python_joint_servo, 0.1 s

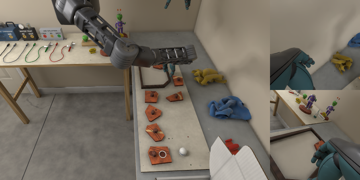R joints 59 37 -75 70 107 -79 -96, 518 -178 90, -1 1 -100, -49 87 2, 37, tips 15 20 124, 24 73 126, 6 72 125, -10 40 66. L joints 89 23 -74 105 56 -97 75, 532 3 412, 0 0 -100, -100 0 0, 96, tips 15 12 123, 21 -106 124, 4 -106 125, -13 -107 122. Torso joints 596. Base. Camera 362 -1014 762, -4 71 -71, 100 6 0
right.servo_j([1.024, 0.645, -1.309, 1.216, 1.871, -1.375, -1.672])
right.gripper.move(0.037)
right.move_thumb(0.015, 0.020, 0.124)
right.move_index(0.024, 0.073, 0.126)
right.move_middle(0.006, 0.072, 0.125)
right.move_ring(-0.010, 0.040, 0.066)
left.servo_j([1.558, 0.405, -1.295, 1.829, 0.986, -1.698, 1.301])
left.gripper.move(0.096)
left.move_thumb(0.015, 0.012, 0.123)
left.move_index(0.021, -0.106, 0.124)
left.move_middle(0.004, -0.106, 0.125)
left.move_ring(-0.013, -0.107, 0.122)
torso.move(0.596)
base.move(0.000, 0.000, 0.000)

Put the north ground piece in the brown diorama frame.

right.servo_j([0.972, 0.774, -1.250, 1.229, 1.889, -1.243, -1.547])
right.move_middle(0.006, 0.073, 0.126)
left.servo_j([1.559, 0.405, -1.296, 1.828, 0.987, -1.699, 1.301])
